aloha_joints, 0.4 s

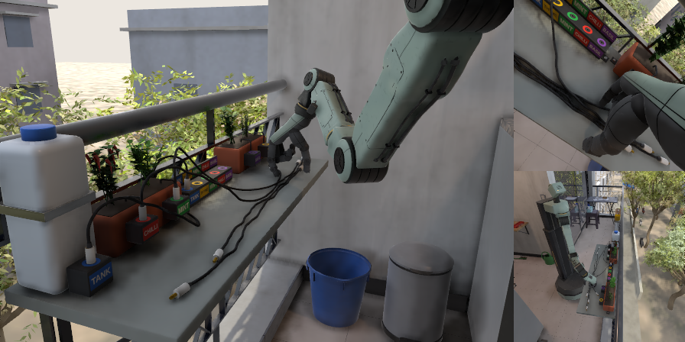R joints 35 35 85 22 -107 -53, 607 -286 29, -20 -10 -97, 87 45 -22, 49, tips 20 10 149, 20 103 150, 8 53 90, -13 48 80. Torso joints 536. Base. Camera -155 613 371, 68 -68 -28, -70 -71 0
[0.614, 0.617, 1.483, 0.389, -1.872, -0.929, 0.42, 0.020, 0.010, 0.149, 0.020, 0.103, 0.150, 0.008, 0.053, 0.090, -0.013, 0.048, 0.080, 0.536, 0.000, 0.000, 0.000]

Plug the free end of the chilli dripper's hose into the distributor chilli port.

[0.599, 0.677, 1.368, 0.384, -1.796, -0.913, 0.42, 0.020, 0.010, 0.149, 0.020, 0.102, 0.150, 0.008, 0.053, 0.090, -0.013, 0.048, 0.080, 0.536, 0.000, 0.000, 0.000]
